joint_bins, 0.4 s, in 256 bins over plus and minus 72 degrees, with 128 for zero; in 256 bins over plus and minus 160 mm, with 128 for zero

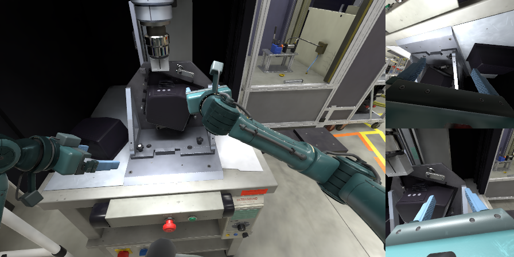R joints 53 30 -56 114 -7 -76 -124, 598 -115 314, 98 -1 -19, 1 -99 12, 72. L joints 19 25 -3 128 46 -98 -5, 460 190 209, 55 -40 -74, 59 81 0, 110. Torso joints 475. Base. Head -9 40. Camera 113 -14 564, 76 -12 -64, -15 -99 0

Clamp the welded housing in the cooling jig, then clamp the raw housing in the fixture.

113 116 139 129 128 138 161 255 128 128 128 128 128 128 128 255 128 128 128 128 128 128
